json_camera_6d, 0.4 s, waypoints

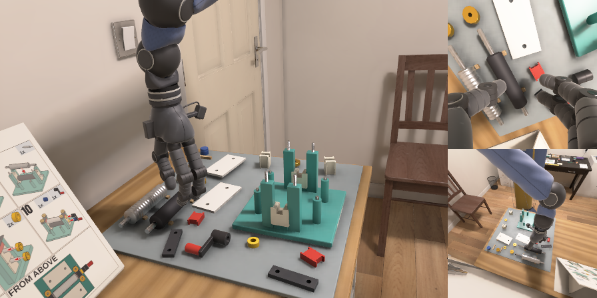R -91 78 741, 9 92 38, 59 26 -76, 49, tips 0 -37 176, 15 35 178, -15 35 178. Camera 429, -8 -92 -38
{"arm": {"position": [-0.091, 0.078, 0.741], "rotation": [0.801, -0.294, 0.522, 0.593, 0.261, -0.762], "gripper": 0.049, "thumb": [0.000, -0.037, 0.176], "index": [0.015, 0.035, 0.178], "middle": [-0.015, 0.035, 0.178]}}

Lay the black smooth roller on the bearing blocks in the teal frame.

{"arm": {"position": [-0.115, 0.084, 0.762], "rotation": [0.411, -0.379, 0.829, 0.908, 0.088, -0.410], "gripper": 0.049, "thumb": [0.000, -0.037, 0.176], "index": [0.015, 0.035, 0.178], "middle": [-0.015, 0.035, 0.178]}}
